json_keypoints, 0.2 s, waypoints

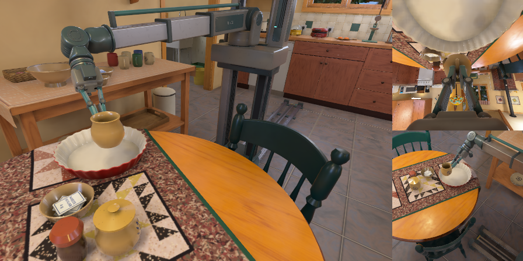R 958 17 899, 23 66 -71, -95 32 0, 7. Camera 1272 537 1155, -74 -49 -47, -57 82 4
{"arm": {"points": [930.6, -62.6, 985.1, 970.7, 12.5, 899.4, 944.8, 21.3, 899.4]}}

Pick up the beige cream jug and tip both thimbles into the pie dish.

{"arm": {"points": [931.4, -61.2, 986.7, 967.6, 14.0, 899.9, 948.5, 20.5, 899.9]}}
